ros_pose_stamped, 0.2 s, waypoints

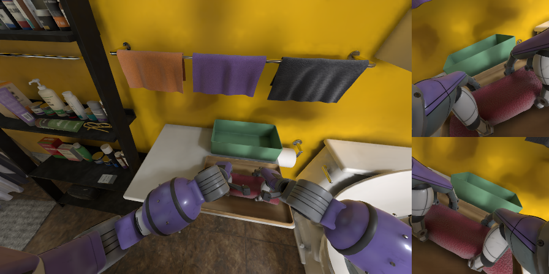R 439 -139 29, 2 21 -98, 100 0 2, 72, tips 15 5 124, 24 92 125, 6 92 125, -10 42 57. L 444 -31 31, 2 -22 -98, -100 0 -2, 75, tips 14 0 124, 24 -90 125, 7 -91 125, -10 -43 57. Base. Head 9 45. Camera 174 13 534, 70 11 -70, 16 -99 0
right_pose: {position: {x: 0.4392, y: -0.1392, z: 0.0295}, orientation: {x: -0.701, y: -0.705, z: -0.082, w: 0.068}}
right_gripper: {position: 0.0719}
right_thumb: {thumb_x: 0.0150, thumb_y: 0.0053, thumb_z: 0.1241}
right_index: {index_x: 0.0235, index_y: 0.0922, index_z: 0.1254}
right_middle: {middle_x: 0.0063, middle_y: 0.0922, middle_z: 0.1254}
right_ring: {ring_x: -0.0101, ring_y: 0.0422, ring_z: 0.0575}
left_pose: {position: {x: 0.4442, y: -0.0311, z: 0.0306}, orientation: {x: 0.703, y: -0.703, z: 0.085, w: 0.069}}
left_gripper: {position: 0.0749}
left_thumb: {thumb_x: 0.0145, thumb_y: -0.0004, thumb_z: 0.1241}
left_index: {index_x: 0.0239, index_y: -0.0898, index_z: 0.1251}
left_middle: {middle_x: 0.0065, middle_y: -0.0909, middle_z: 0.1254}
left_ring: {ring_x: -0.0099, ring_y: -0.0426, ring_z: 0.0570}
base: {forward: 0.0000, left: 0.0000, turn_left: 0.000}
head: {pan: 0.161, tilt: 0.779}

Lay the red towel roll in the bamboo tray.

right_pose: {position: {x: 0.4392, y: -0.1392, z: 0.0285}, orientation: {x: -0.701, y: -0.706, z: -0.082, w: 0.068}}
right_gripper: {position: 0.0578}
right_thumb: {thumb_x: 0.0150, thumb_y: 0.0083, thumb_z: 0.1251}
right_index: {index_x: 0.0235, index_y: 0.0912, index_z: 0.1264}
right_ring: {ring_x: -0.0101, ring_y: 0.0414, ring_z: 0.0582}
left_pose: {position: {x: 0.4438, y: -0.0312, z: 0.0295}, orientation: {x: 0.703, y: -0.702, z: 0.083, w: 0.070}}
left_gripper: {position: 0.0608}
left_thumb: {thumb_x: 0.0155, thumb_y: -0.0044, thumb_z: 0.1251}
left_index: {index_x: 0.0239, index_y: -0.0903, index_z: 0.1261}
left_ring: {ring_x: -0.0099, ring_y: -0.0421, ring_z: 0.0595}
base: {forward: 0.0005, left: 0.0002, turn_left: 0.000}
head: {pan: 0.163, tilt: 0.779}
